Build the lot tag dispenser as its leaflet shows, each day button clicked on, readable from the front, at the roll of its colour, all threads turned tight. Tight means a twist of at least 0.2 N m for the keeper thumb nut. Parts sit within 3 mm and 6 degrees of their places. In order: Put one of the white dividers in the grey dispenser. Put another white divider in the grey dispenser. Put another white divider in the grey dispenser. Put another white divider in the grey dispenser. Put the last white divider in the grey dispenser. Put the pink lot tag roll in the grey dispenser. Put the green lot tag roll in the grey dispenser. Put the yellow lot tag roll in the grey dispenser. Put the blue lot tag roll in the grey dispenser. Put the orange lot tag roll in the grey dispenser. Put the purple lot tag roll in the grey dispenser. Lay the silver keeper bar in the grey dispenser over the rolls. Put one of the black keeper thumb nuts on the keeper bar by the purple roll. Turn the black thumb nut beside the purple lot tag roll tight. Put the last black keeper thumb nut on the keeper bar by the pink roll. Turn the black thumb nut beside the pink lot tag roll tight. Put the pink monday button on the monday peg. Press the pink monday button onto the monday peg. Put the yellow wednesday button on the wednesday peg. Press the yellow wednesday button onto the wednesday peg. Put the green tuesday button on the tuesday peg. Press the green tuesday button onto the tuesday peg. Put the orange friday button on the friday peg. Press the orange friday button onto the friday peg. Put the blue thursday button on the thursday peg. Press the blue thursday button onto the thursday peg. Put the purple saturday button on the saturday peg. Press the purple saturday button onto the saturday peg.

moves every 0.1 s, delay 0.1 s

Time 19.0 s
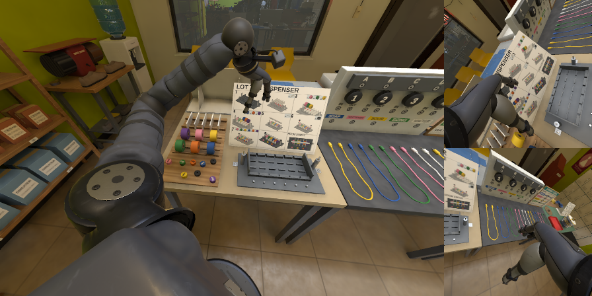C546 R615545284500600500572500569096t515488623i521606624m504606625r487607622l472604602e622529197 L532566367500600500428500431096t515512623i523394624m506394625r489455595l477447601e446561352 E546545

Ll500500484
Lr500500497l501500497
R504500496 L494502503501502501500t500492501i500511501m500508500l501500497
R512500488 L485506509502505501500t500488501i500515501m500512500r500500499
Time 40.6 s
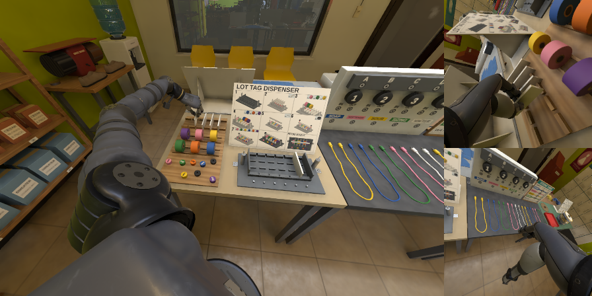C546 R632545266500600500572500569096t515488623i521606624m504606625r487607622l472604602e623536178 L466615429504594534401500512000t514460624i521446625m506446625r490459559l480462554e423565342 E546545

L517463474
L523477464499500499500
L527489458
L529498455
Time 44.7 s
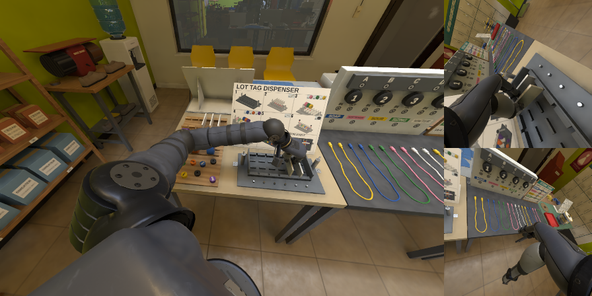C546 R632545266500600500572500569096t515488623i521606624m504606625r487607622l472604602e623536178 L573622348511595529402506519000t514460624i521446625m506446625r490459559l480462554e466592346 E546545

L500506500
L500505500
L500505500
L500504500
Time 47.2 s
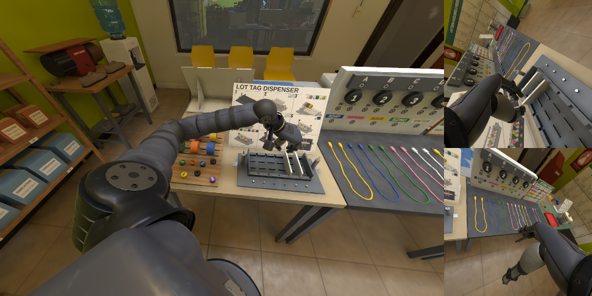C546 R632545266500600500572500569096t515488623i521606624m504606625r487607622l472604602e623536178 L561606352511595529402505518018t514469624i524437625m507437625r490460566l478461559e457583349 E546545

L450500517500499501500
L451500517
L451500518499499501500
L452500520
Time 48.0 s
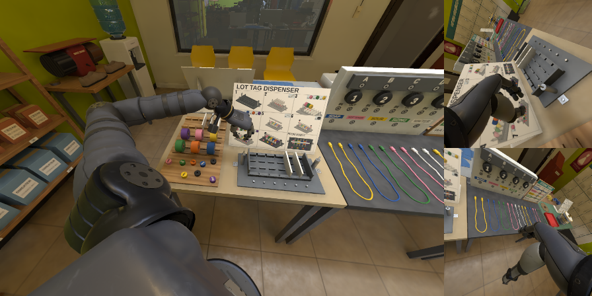C546 R632545266500600500572500569096t515488623i521606624m504606625r487607622l472604602e623536178 L520605369508595529401503516018t514469624i524437625m507437625r490460566l478461559e417561339 E546545

L461500534500499501500
L463501537
L466501540500499501500
L468500542500499501500
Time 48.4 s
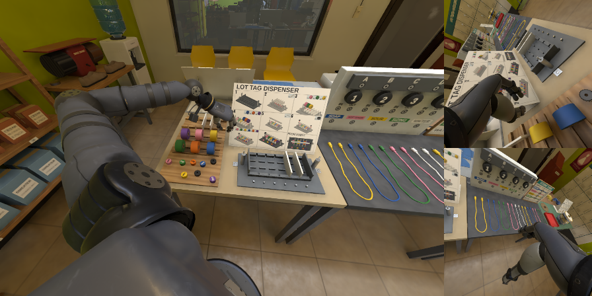C546 R632545266500600500572500569096t515488623i521606624m504606625r487607622l472604602e623536178 L503605384507596528401503514018t514469624i524437625m507437625r490460566l478461559e410551334 E546545

L471500544500499501500
L473500545500499501500
L475500545
L475500546500499501500
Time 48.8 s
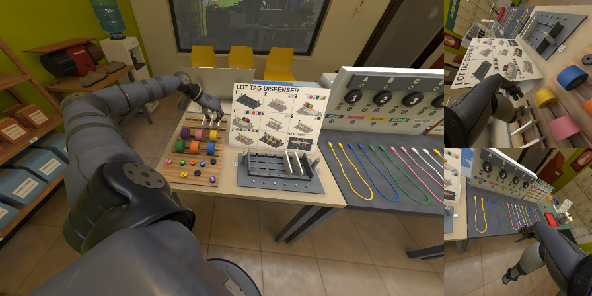C546 R632545266500600500572500569096t515488623i521606624m504606625r487607622l472604602e623536178 L490605402506596528401502513018t514469624i524437625m507437625r490460566l478461559e413555336 E546545

L475502546500499502500
L477507544500499502500e533520518
L483521534
L488533522
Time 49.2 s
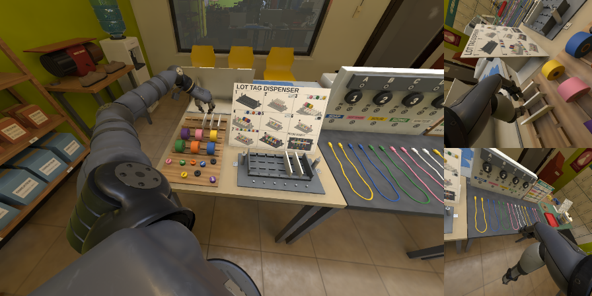C546 R632545266500600500572500569096t515488623i521606624m504606625r487607622l472604602e623536178 L479606422504596527401501512018t514469624i524437625m507437625r490460566l478461559e424566343 E546545

L494537511
L498532504
L500525500
L500517500
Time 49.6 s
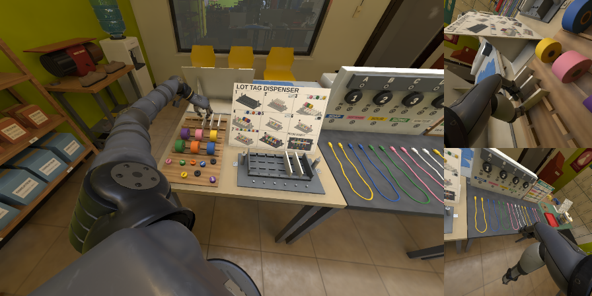C546 R632545266500600500572500569096t515488623i521606624m504606625r487607622l472604602e623536178 L476620428504596527401500512018t514469624i524437625m507437625r490460566l478461559e431571345 E546545

L500509500
hold
hold
hold
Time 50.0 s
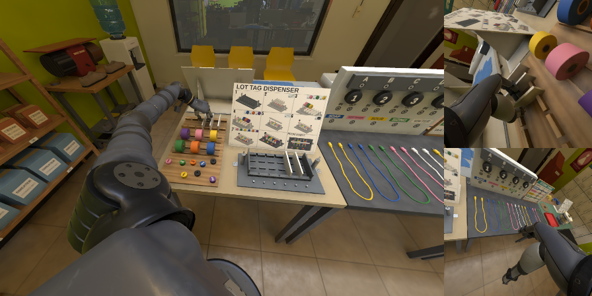C546 R632545266500600500572500569096t515488623i521606624m504606625r487607622l472604602e623536178 L476625428504596528401500512018t514469624i524437625m507437625r490460566l478461559e432573345 E546545

hold
Lt501496500i500505500m500505500
hold
Li500506500m500505500
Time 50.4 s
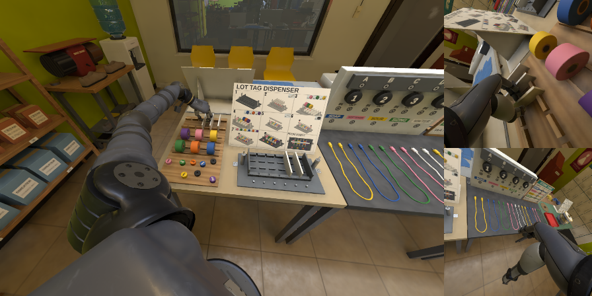C546 R632545266500600500572500569096t515488623i521606624m504606625r487607622l472604602e623536178 L476625428503596528401500512014t515468624i524439626m507439625r490460566l478461559e432573345 E546545

Lt500497500i500506500m500505500
Lt500497500i500506500m500505500
Li500506500m500505500
Lt499500500i500502499
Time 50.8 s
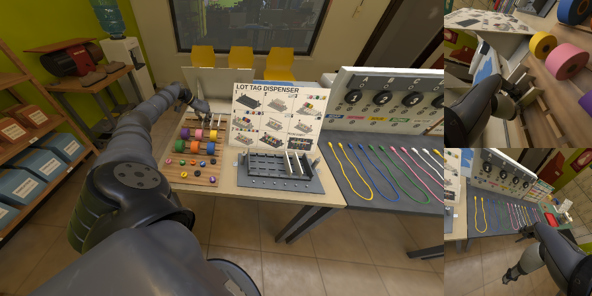C546 R632545266500600500572500569096t515488623i521606624m504606625r487607622l472604602e623536178 L476625428503596528401500512005t515465624i524445626m507445626r490460566l478461559e432573345 E546545

Lt501486495i498507496m499506496r500500499l501500499
Lt503472488i496513494m499511493r500500497l501500497
Lt505463480i495518491m498515490
Lt505465481r500500497
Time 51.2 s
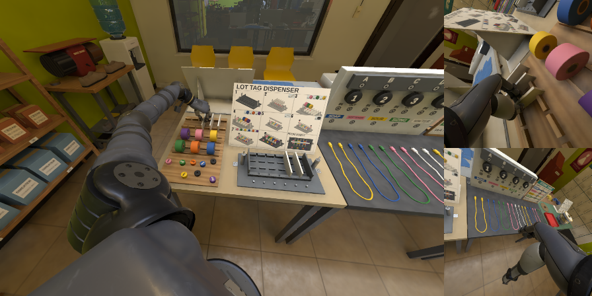C546 R632545266500600500572500569096t515488623i521606624m504606625r487607622l472604602e623536178 L476625428503596528401500512000t515462624i523447625m507447624r490460564l479461558e432573345 E546545

Li495519491m497517491r500500497l501500498
Ll501500498
Lt504465481r500500497l500500498
Lm497517490r500500497l500500498
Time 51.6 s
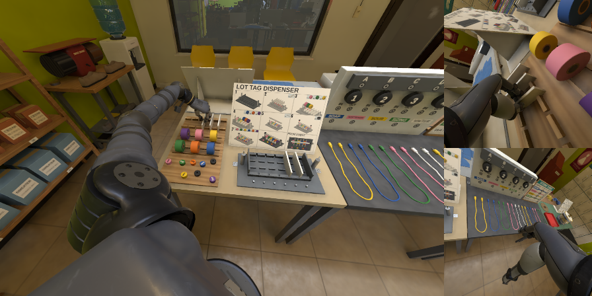C546 R632545266500600500572500569096t515488623i521606624m504606625r487607622l472604602e623536178 L476625428504596528401500512000t516462623i527448625m507447625r491460561l480461555e432573345 E546545

Ll501502501
hold
hold
hold
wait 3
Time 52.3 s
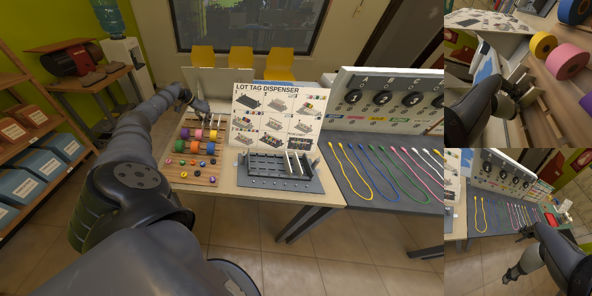C546 R632545266500600500572500569096t515488623i521606624m504606625r487607622l472604602e623536178 L476625428504596528401500512000t516462623i527448625m507447625r491460559l480463555e432573345 E546545

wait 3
L499485500
L499470499
L500456497
L504450492
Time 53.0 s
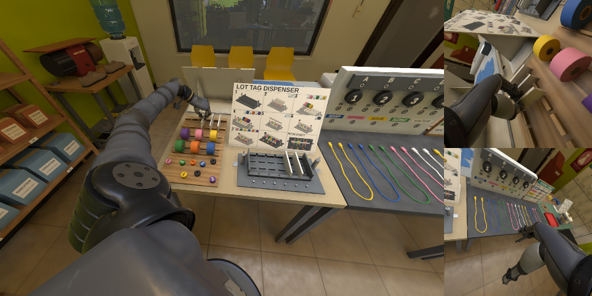C546 R632545266500600500572500569096t515488623i521606624m504606625r487607622l472604602e623536178 L476619428503596528401500512000t515462623i526448625m507447625r491460559l480463555e431571345 E546545

L508454481
L513464467499500499500
L517479456
L519491450
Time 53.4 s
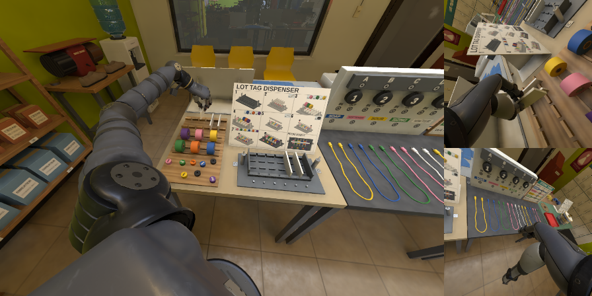C546 R632545266500600500572500569096t515488623i521606624m504606625r487607622l472604602e623536178 L479601420503596528401500512000t515462623i526449625m507447625r491460559l480463555e422564342 E546545

L521499448
L522501448499500498500
L524501449e484476484
L527501451498501498500e490487489
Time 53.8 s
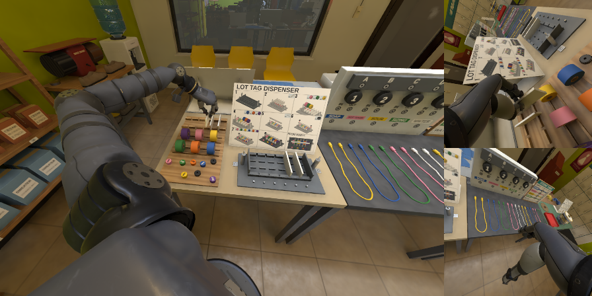C546 R632545266500600500572500569096t515488623i521606624m504606625r487607622l472604602e623536178 L488598399504596528401501511000t515462623i526449625m507447625r491460559l480463555e410550333 E546545

L531500455e497494496
L535501458499500499500
L540500462
L543499465499500498500
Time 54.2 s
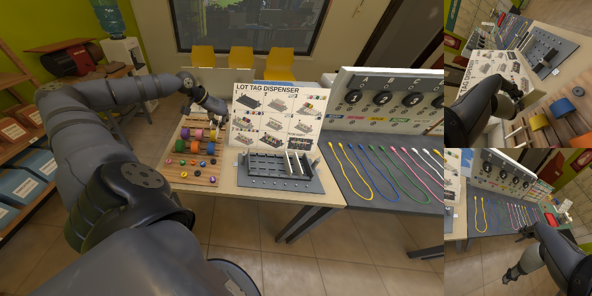C546 R632545266500600500572500569096t515488623i521606624m504606625r487607622l472604602e623536178 L501599379505596526401502512000t515462623i526449625m507447625r491460559l480463555e408546330 E546545

L545500469
L548500473499501498500
L550499477
L552500480
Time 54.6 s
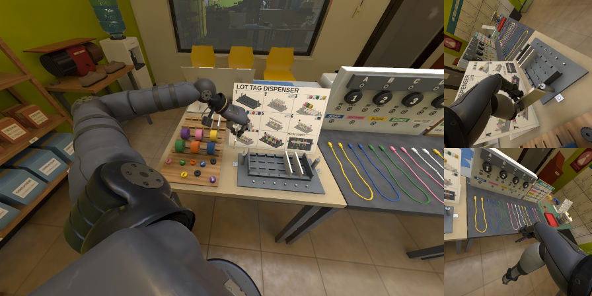C546 R632545266500600500572500569096t515488623i521606624m504606625r487607622l472604602e623536178 L520599365508596525401505512000t515462623i526449625m507447625r491460559l480463555e417560338 E546545

L553500481500500499500
L552500482
L551502482500500499500e554520513
L550507482e551518508
